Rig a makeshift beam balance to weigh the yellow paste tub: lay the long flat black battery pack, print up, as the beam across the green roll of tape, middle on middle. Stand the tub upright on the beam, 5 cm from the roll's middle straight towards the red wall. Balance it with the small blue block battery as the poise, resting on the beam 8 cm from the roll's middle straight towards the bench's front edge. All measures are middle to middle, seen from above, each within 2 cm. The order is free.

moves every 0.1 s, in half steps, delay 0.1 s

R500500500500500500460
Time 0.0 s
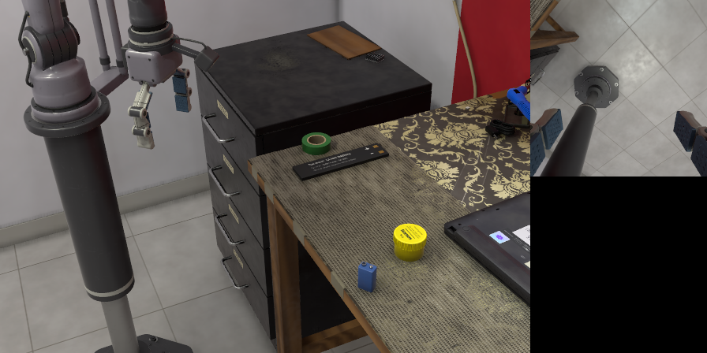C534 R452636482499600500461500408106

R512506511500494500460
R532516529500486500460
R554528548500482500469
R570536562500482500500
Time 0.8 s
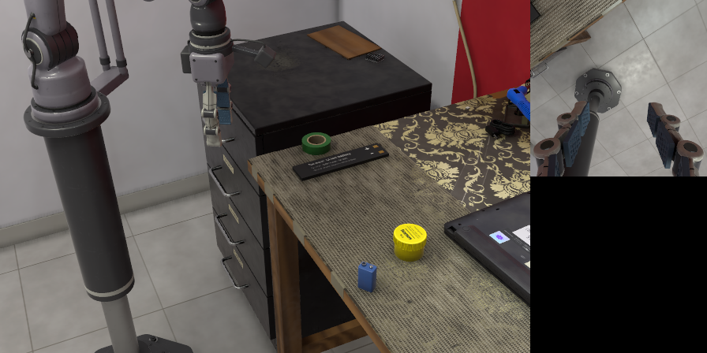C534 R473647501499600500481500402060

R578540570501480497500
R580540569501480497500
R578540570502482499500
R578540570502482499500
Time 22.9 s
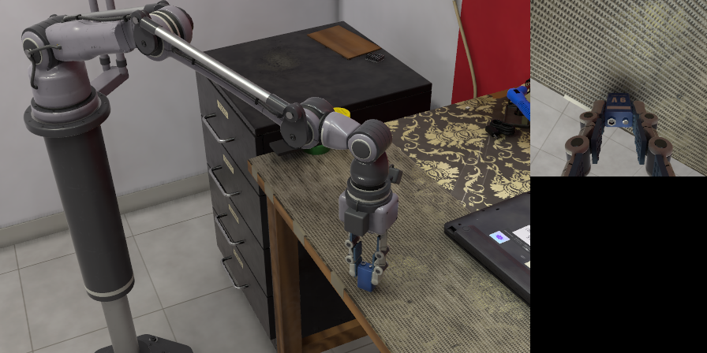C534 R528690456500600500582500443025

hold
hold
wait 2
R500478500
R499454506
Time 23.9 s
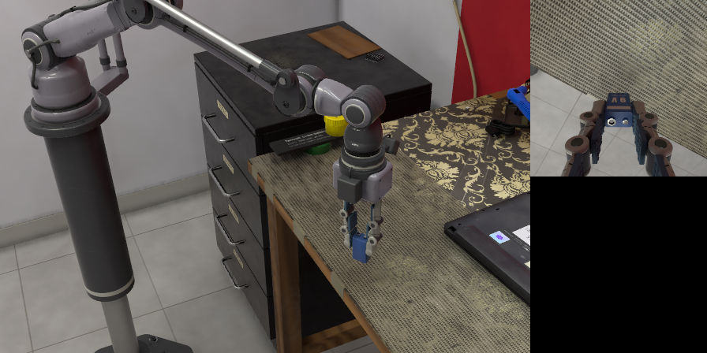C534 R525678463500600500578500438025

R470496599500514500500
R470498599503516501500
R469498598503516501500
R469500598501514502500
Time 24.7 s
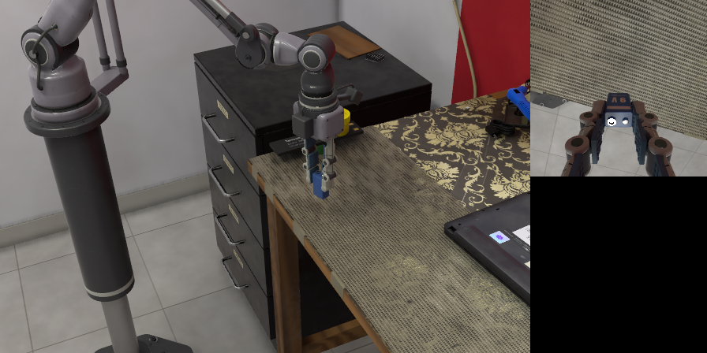C534 R512677506500600499563499422025

R470498599500514500500
R468498600500514500500
R469500598503514501500
R469500598503514501500
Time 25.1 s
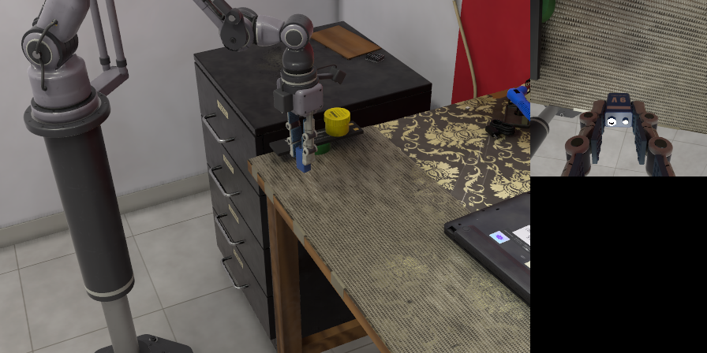C534 R505677528500600499554499416025

R470500599501514502500
R471500597501514502500
R475502584503514501500
R479506567502514499500
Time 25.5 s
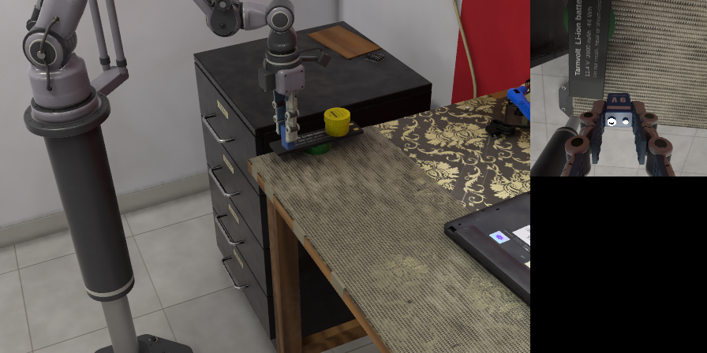C534 R499677549500600500545500410025

R487512542500512500500
R494516523501510502500
R498510511
hold
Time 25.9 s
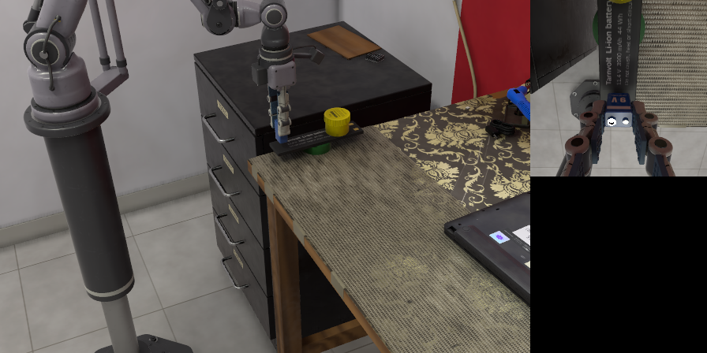C534 R496680557500600500537500407025

R500500500
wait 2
R502508499
R502516499
R502516499
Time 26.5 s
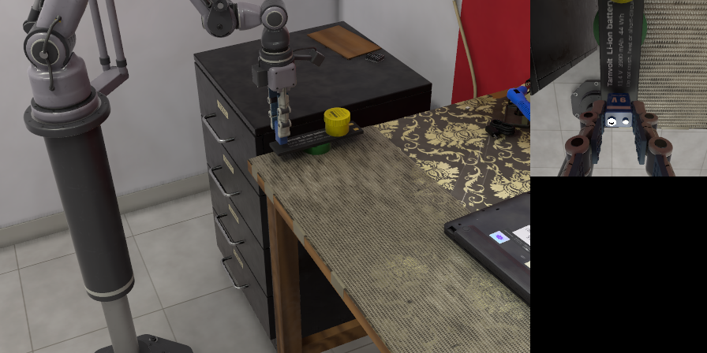C534 R496681557500600500537500407025

R500512500
R500506500
R500502500500500500524
hold
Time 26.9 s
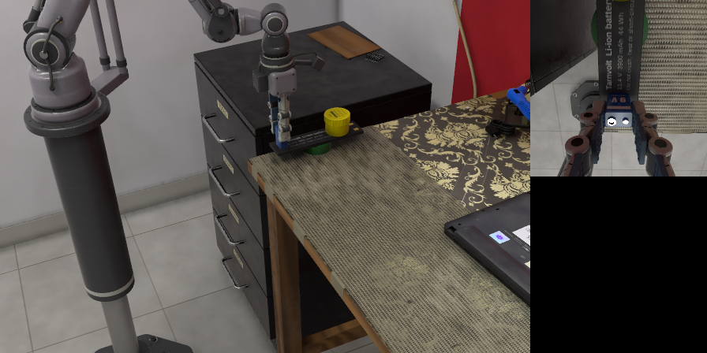C534 R496683557499600500537500407025

hold
hold
hold
hold
R500476500
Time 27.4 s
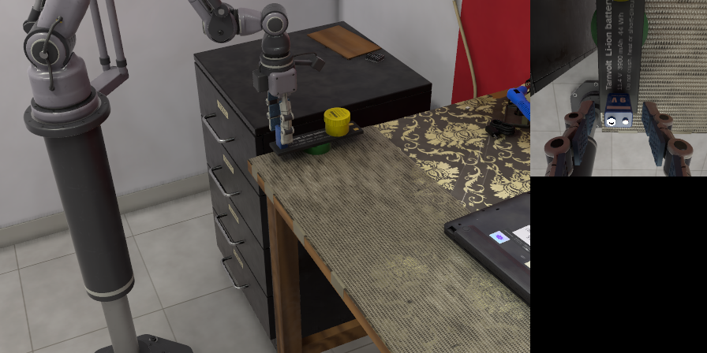C534 R496683557500600500537500407049

R500448500500500500540
R500426500500500500540
R500414500499500498540
R500418500499500498535
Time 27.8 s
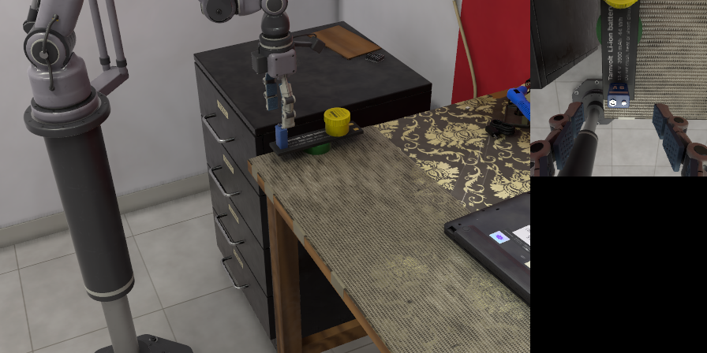C534 R497671557500600500537500407083

R498430501
R500448500
R500464500
R500482500
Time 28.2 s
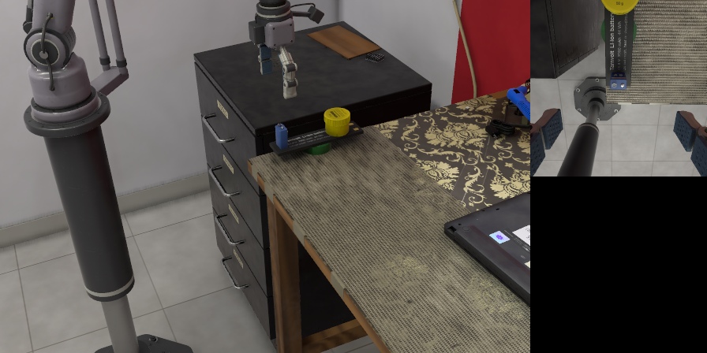C534 R497657557500600500537500407106

hold
hold
hold
hold
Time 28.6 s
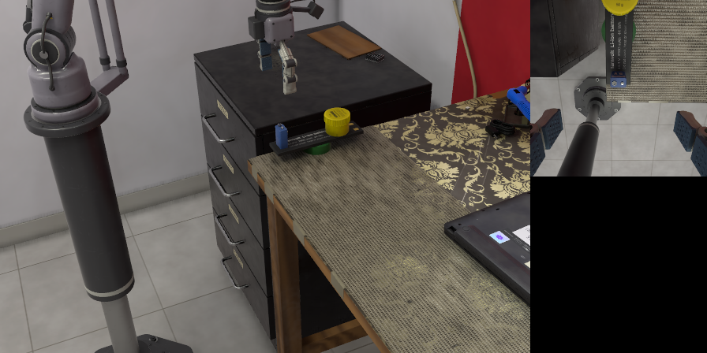C534 R496656557500600500537500407106

hold
hold
hold
hold
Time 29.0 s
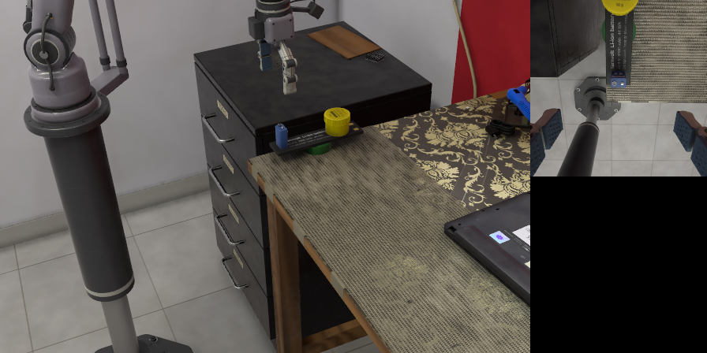C534 R496656557500600500537500407106

done
